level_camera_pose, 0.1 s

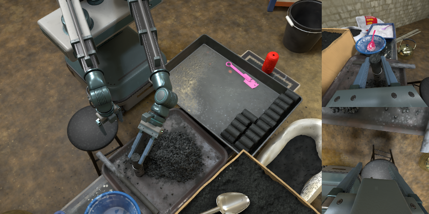R -251 1108 559, 0 100 0, -73 0 -68, 80. L -126 979 365, -47 46 -76, -85 0 53, 33. Camera 1590, -3 86 51, 100 4 0
R437777390500600500427500432080 L468745341453546424415500553033

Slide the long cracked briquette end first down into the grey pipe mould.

R437777389500600500427500432080 L469744342453544424415501553030
